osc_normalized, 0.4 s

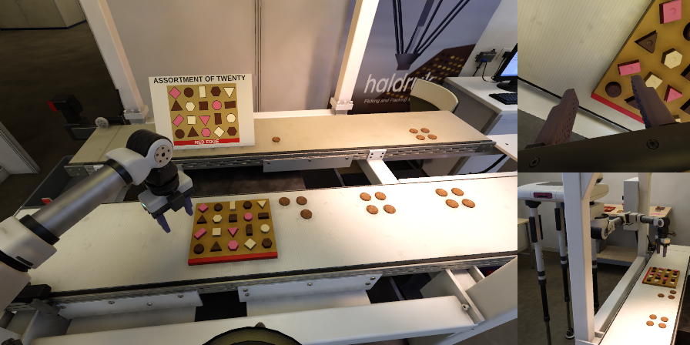R 628 180 118, -1 0 -100, 71 -70 0, 59. Base. Head -4 42. Camera 253 -6 610, 74 -5 -67, -7 -100 0

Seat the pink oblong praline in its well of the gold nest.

[-0.021, 0.053, 0.097, 0.000, 0.000, 0.000, -0.08, 0.000, 0.000, 0.000, 0.000, 0.000]
